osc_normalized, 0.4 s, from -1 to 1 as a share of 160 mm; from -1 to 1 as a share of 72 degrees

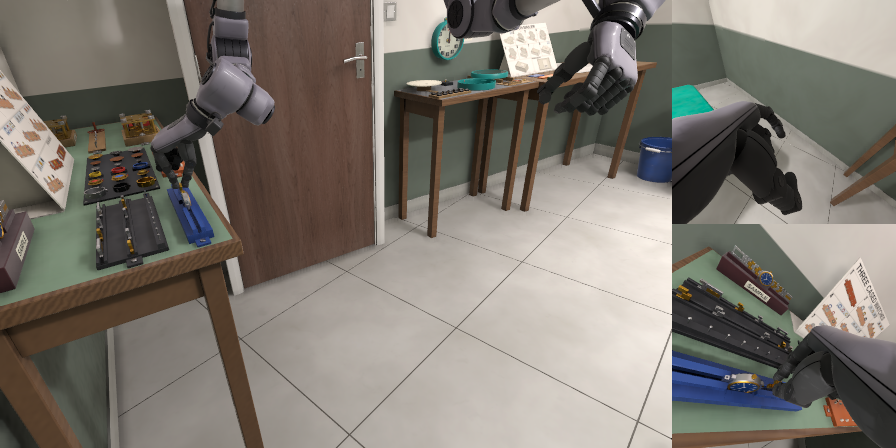R 246 -447 918, -17 -10 -98, -22 -97 14, 0, tips 14 36 125, 21 51 126, 5 44 72, -11 40 64, -27 38 58. L 607 106 1056, -28 -57 -77, -93 35 7, 32, tips 15 -14 109, 24 -79 111, 5 -43 74, -11 -40 66, -27 -38 59. Base. Camera 1064 -370 1197, -85 26 -47, 32 94 -6

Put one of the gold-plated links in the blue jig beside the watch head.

[0.004, -0.002, -0.065, -0.014, 0.005, -0.038, 1.00, 0.000, 0.000, 0.000, 0.000, 0.000, 0.000, 0.000, 0.000, 0.000, 0.000, 0.000, 0.000, 0.000, 0.000, 0.000, 0.000, 0.000, 0.000, 0.000, 0.000, 0.000, 0.32, 0.000, 0.000, 0.000, 0.000, 0.000, 0.000, 0.000, 0.000, 0.000, 0.000, 0.000, 0.000, 0.000, 0.000, 0.000, 0.000, 0.000, 0.000]
